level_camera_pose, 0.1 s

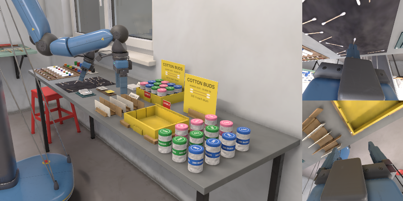R -128 349 1194, 0 100 0, 28 0 -96, 94. L -448 469 1810, -42 91 -1, 4 0 -100, 1. Base. Camera 511, 0 32 95, 100 1 0
R468587549500600500528500404094 L388617702458591499504500400001 B500500500

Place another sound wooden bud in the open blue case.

L391616693459591507483500401000
